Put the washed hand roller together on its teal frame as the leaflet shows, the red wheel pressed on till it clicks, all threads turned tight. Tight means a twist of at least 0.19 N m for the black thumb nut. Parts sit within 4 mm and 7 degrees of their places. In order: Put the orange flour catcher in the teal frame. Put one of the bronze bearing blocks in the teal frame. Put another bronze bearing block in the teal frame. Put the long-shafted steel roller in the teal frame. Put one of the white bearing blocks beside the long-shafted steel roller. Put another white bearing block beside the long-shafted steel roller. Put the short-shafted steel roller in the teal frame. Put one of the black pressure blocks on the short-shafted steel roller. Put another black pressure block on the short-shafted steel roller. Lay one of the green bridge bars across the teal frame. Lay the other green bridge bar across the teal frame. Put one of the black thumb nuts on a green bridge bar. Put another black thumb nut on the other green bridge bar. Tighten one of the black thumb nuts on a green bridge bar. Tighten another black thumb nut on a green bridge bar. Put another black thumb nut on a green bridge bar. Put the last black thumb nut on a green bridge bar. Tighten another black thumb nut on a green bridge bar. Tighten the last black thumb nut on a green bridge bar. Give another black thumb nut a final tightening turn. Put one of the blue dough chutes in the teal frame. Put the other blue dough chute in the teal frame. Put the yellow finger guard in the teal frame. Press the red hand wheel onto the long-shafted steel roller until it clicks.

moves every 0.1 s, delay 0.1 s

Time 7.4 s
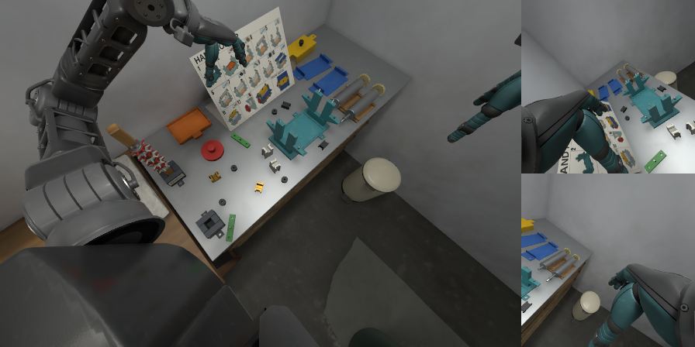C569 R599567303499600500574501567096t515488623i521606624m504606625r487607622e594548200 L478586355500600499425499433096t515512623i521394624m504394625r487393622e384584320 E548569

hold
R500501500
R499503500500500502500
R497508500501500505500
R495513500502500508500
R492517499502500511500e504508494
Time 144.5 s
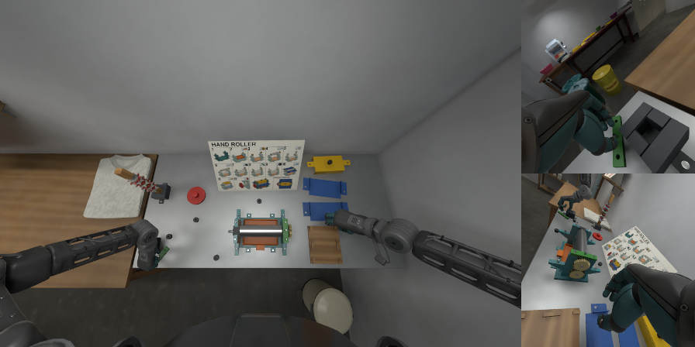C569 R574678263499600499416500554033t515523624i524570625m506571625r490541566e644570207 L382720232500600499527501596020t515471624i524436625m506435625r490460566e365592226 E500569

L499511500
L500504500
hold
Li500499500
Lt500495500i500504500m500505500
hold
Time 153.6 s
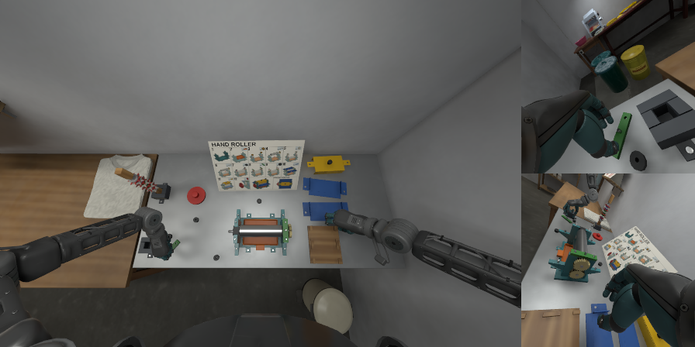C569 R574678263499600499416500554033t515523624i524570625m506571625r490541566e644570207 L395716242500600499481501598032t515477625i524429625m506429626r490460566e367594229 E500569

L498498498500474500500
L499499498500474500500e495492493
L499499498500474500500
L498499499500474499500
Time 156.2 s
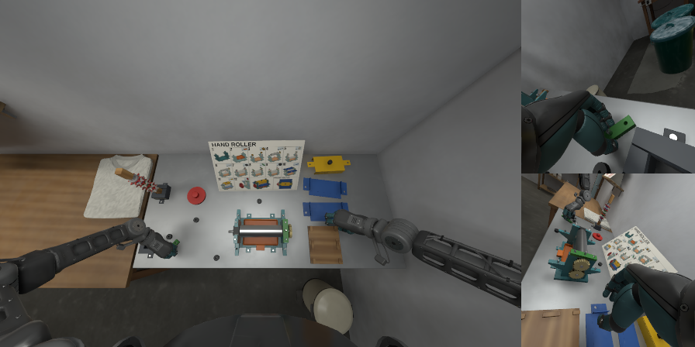C569 R574678263499600499416500554033t515523624i524570625m506571625r490541566e644570207 L393726240500600500422500563021t514473625i524437626m506436625r490460566e366597223 E500569

Lt501493498i500502499m500502500
Lt501488496i499503498m500505499r500500499
Lt502483495i499506498m500507498r500500497
L503501499t502483495i498508498m500506498
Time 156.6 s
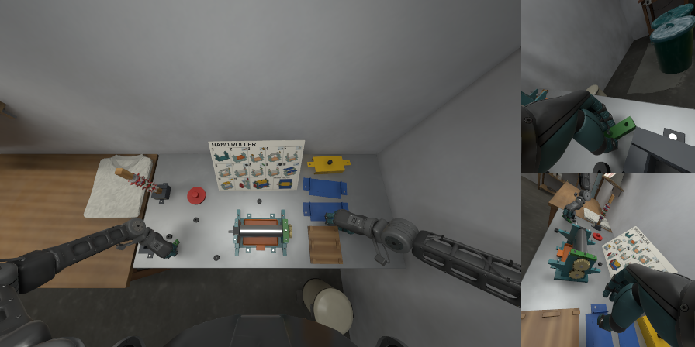C569 R574678263499600499416500554033t515523624i524570625m506571625r490541566e644570207 L393726240500600500422500563019t514472625i524438626m506437625r490460566e366597223 E500569

L505493499r500500497
L510484501r500500497
L522476507i499508497
L537473513500498500500r500500497e495485503
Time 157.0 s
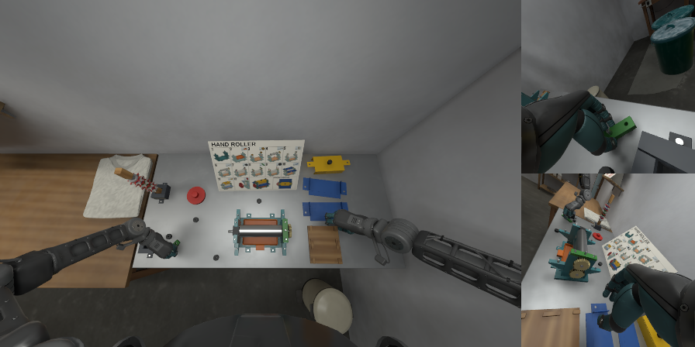C569 R574678263499600499416500554033t515523624i524570625m506571625r490541566e644570207 L395723240500600500422500563017t514470624i523438626m506438625r490460562e365595223 E500569

L551472515500491500500
L557471515500482500500r500499497
L558470515500476499500
L558470515500473499500
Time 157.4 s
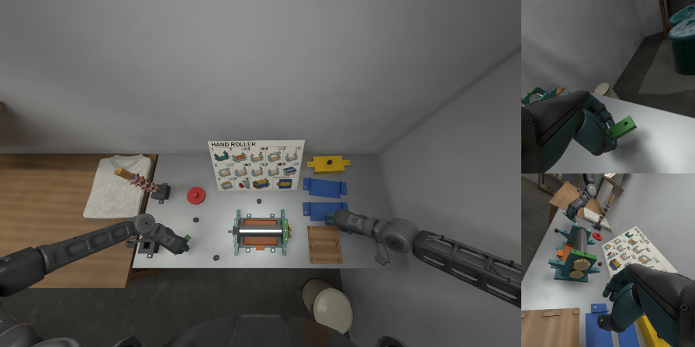C569 R574678263499600499416500554033t515523624i524570625m506571625r490541566e644570207 L414711245500600500415500553017t514470624i524439626m506438625r490460558e363590223 E500569

L558470515500473499500r500499499
L557470514500474499500
L556471513500477499500e503500511
L555472512499481499500r500499499e506505515
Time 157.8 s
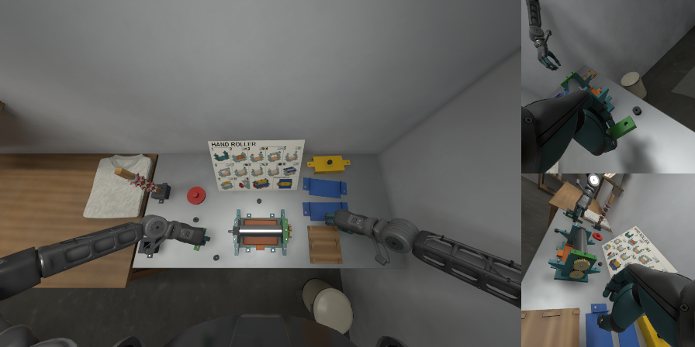C569 R574678263499600499416500554033t515523624i524570625m506571625r490541566e644570207 L438699252500600500402500518017t514470624i524439626m506438625r490458557e363588223 E500569

L556471512499488499500e509514514
L557470512
L553473510
L545478509
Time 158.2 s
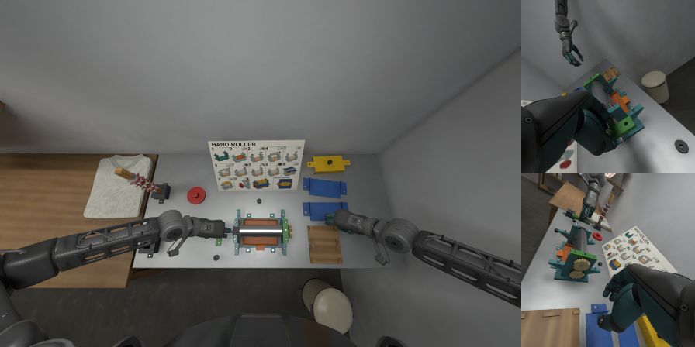C569 R574678263499600499416500554033t515523624i524570625m506571625r490541566e644570207 L462687257501600499400501500017t514470624i524439626m506438625r490457556e367593230 E500569

L528491504
L511505501
L501509500
hold
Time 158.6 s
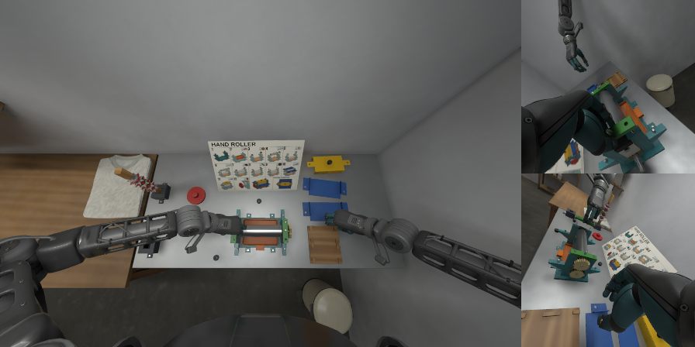C569 R574678263499600499416500554033t515523624i524570625m506571625r490541566e644570207 L475683259501600499400501500017t514470624i524438626m506437625r490457556e372599236 E500569

hold
L499504500501498500500t503485496m499506497
L499509501501496499500
L500511501
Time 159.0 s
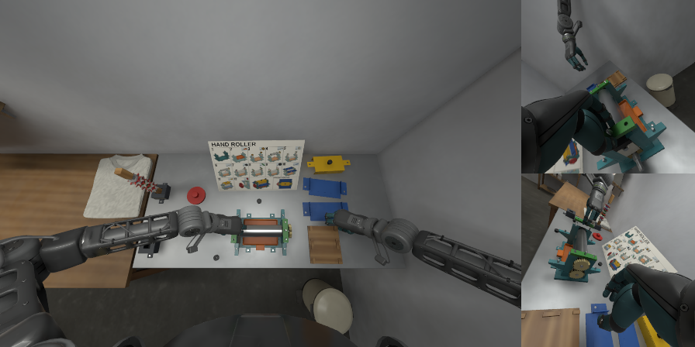C569 R574678263499600499416500554033t515523624i524570625m506571625r490541566e644570207 L474685259501600500400501499017t514470624i524438626m506438625r490457556e372600236 E500569

L500510501
L500510500
L500511500
hold
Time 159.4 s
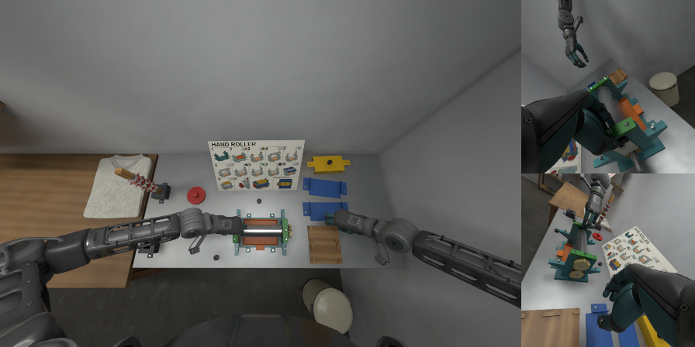C569 R574678263499600499416500554033t515523624i524570625m506571625r490541566e644570207 L475689259502600500400502496017t515470624i524438626m506438624r490457556e373602235 E500569

L500502500
hold
hold
L499501500t501492498i499504499m500503499
Lt500499500i500501500m500501500
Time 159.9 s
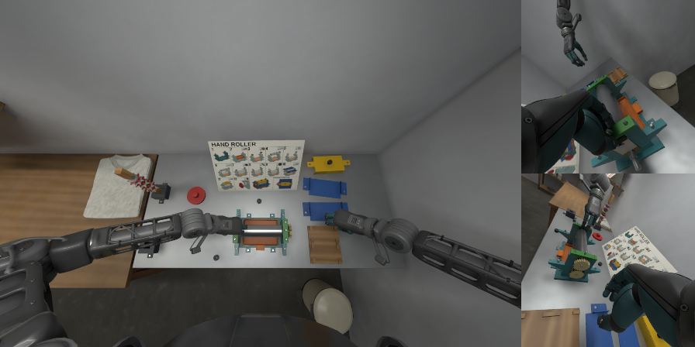C569 R574678263499600499416500554033t515523624i524570625m506571625r490541566e644570207 L475691259502600500400502496017t515470624i524439625m506438624r490457556e373603236 E500569

Lt500502500i500498500m500498500
Lt500504500i500496500m500496500
Lt500508500i500489500m500490500r500501502
Li500488500m500492500r500501505
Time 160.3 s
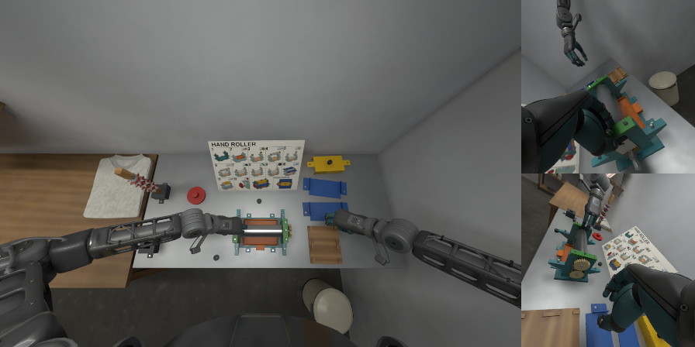C569 R574678263499600499416500554033t515523624i524570625m506571625r490541566e644570207 L474691259502600500400502496023t515474625i524436625m506434625r490457556e373602235 E500569

Lt500504500i500488500r500501506
Li500492500r500501506
Lr500501505
Lm501500500
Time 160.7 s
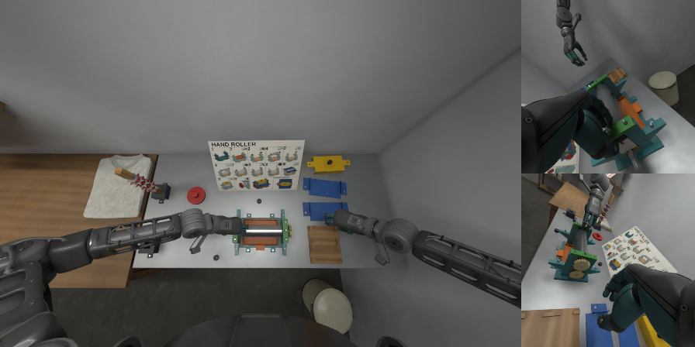C569 R574678263499600499416500554033t515523624i524570625m506571625r490541566e644570207 L474691259502600500400502496038t514479625i524424625m506427625r490459563e373602235 E500569

Li500499500
Li500501501r500500501
hold
L500499500i500502501
L500495502i500502500
L500486505i500503500
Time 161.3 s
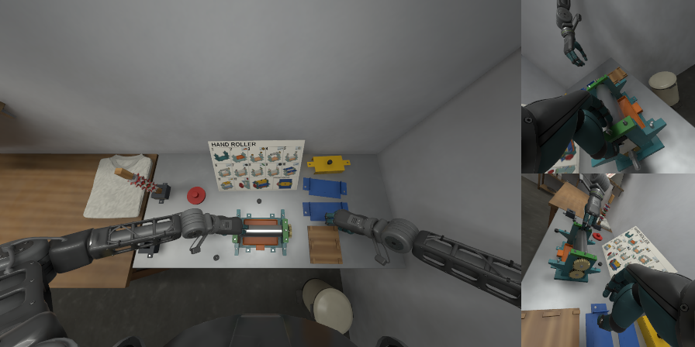C569 R574678263499600499416500554033t515523624i524570625m506571625r490541566e644570207 L474691259502600500400502496038t514479625i524424626m507427625r490459566e373602235 E500569

L503481517
L507482534
L515490548500501501500
L524500553
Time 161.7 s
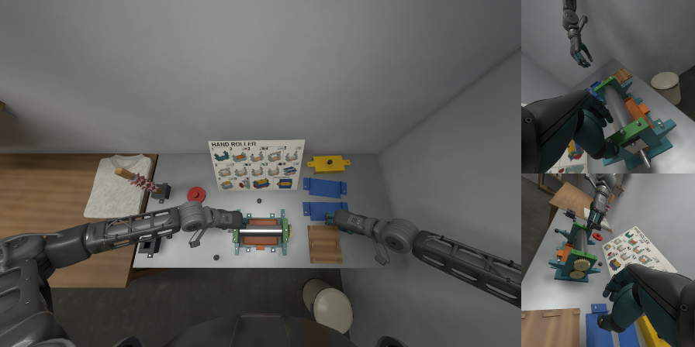C569 R574678263499600499416500554033t515523624i524570625m506571625r490541566e644570207 L476684269502600500400502496037t515479625i524427626m507427625r490459566e376601242 E500569

L531512550500501500500
L534524545500501500500
L534535539500501500500e546521529
L532543532500501500500
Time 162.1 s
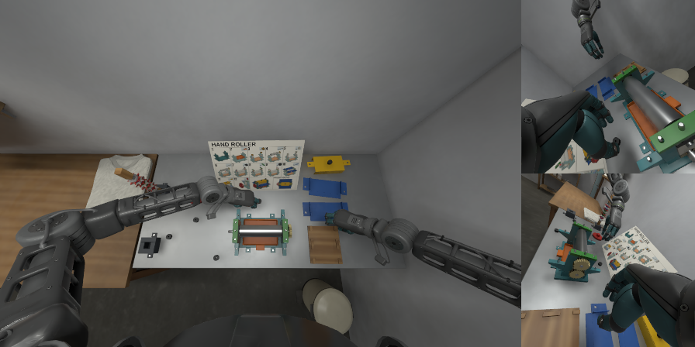C569 R574678263499600499416500554033t515523624i524570625m506571625r490541566e644570207 L487689287501600499400501498037t515479625i523427626m507427625r490459566e388607253 E500569

L524547523
L515547512
L507539505
L502526502
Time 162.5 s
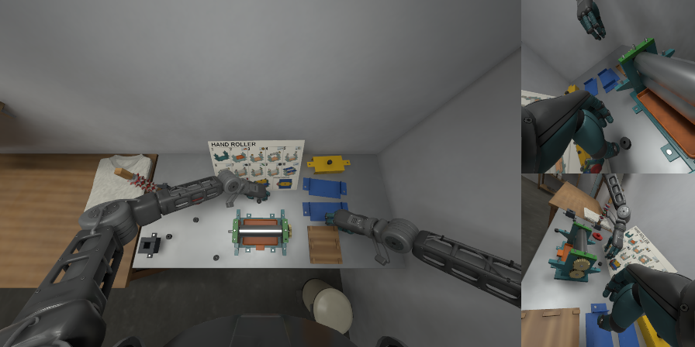C569 R574678263499600499416500554033t515523624i524570625m506571625r490541566e644570207 L498707297501600499400501499037t515479625i523427626m507427625r490459566e406617259 E500569

L500513501
hold
hold
hold
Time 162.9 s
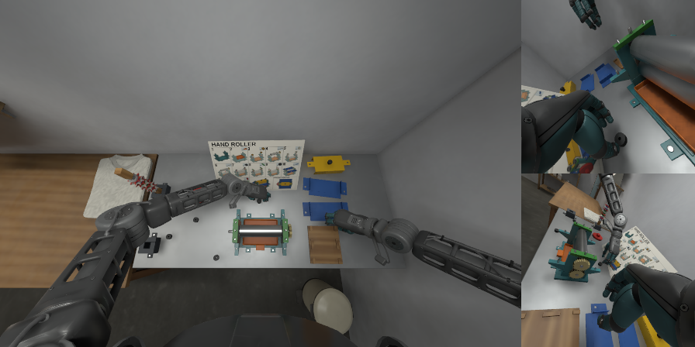C569 R574678263499600499416500554033t515523624i524570625m506571625r490541566e644570207 L499714298501600499400501499037t515479625i523427626m507427625r490459566e411620258 E500569

L499515499500501501500
L498528498
L499529497
L499521499
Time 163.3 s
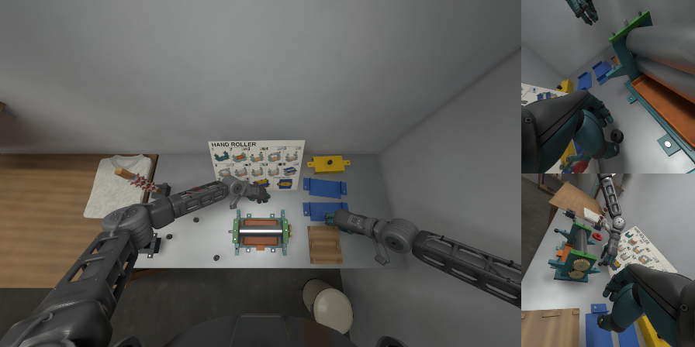C569 R574678263499600499416500554033t515523624i524570625m506571625r490541566e644570207 L498721297500600499400500500037t515479625i523427626m507427625r490459566e415624256 E500569

L499512501
hold
hold
hold
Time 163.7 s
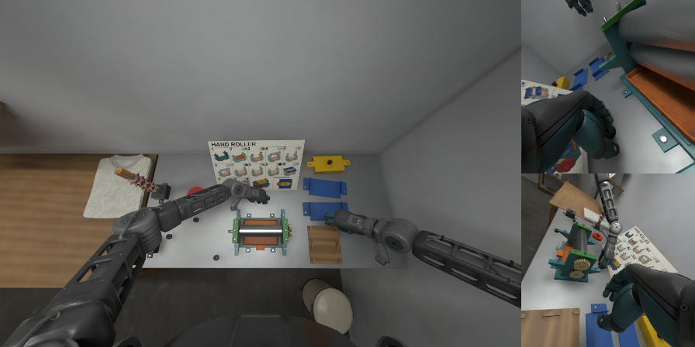C569 R574678263499600499416500554033t515523624i524570625m506571625r490541566e644570207 L498726297500600500400500500037t515479625i523427626m507427625r490459566e417626255 E500569

hold
Lt500494500i500507500m500504501
hold
Lt500494499i500507499m500505500
Lt500494500i500507500m500506500
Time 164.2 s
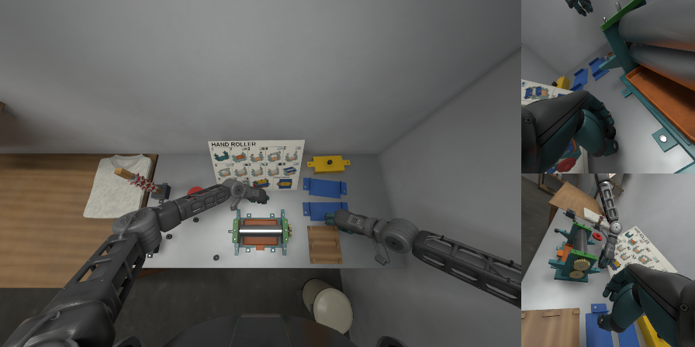C569 R574678263499600499416500554033t515523624i524570625m506571625r490541566e644570207 L498726297500600500400500500027t515474625i524433626m507431626r490459566e417626255 E500569

Li500506500m500506500
Lt500496500i500506500m500505500
Lt501497499i500502499m500502499
Lt501491497i499504498m499503498r500500499
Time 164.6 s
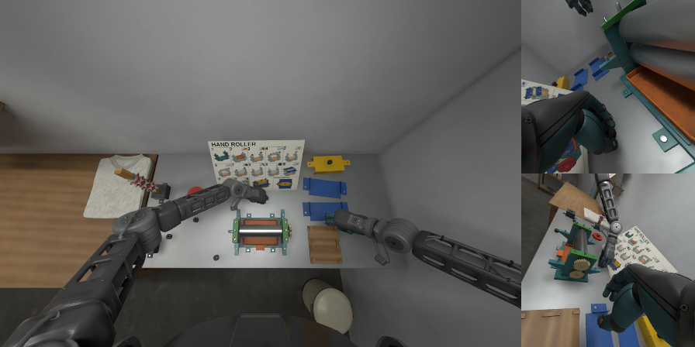C569 R574678263499600499416500554033t515523624i524570625m506571625r490541566e644570207 L498726297500600500400500500019t515472625i524439626m507436626r490459566e417626255 E500569

Lt501486496i499506498m499506497r500500497
Lt501485496i499507498
L501498500m500507497r500500497
L501488500i499507498m500508497r500500497e493492506
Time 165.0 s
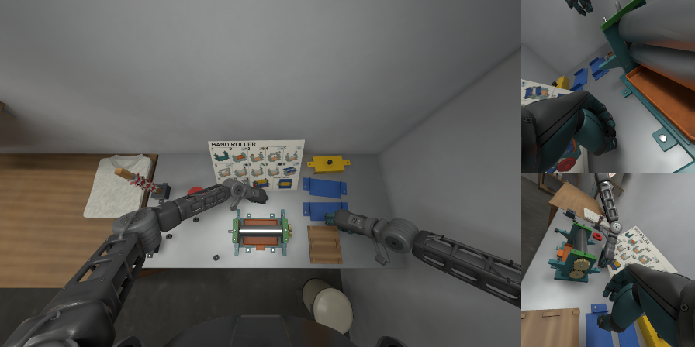C569 R574678263499600499416500554033t515523624i524570625m506571625r490541566e644570207 L498726297500600500400500500017t515470624i524439626m506436625r490459563e417626255 E500569

L502475500
L509460497r500500497
L519452490
L527449482r500499497
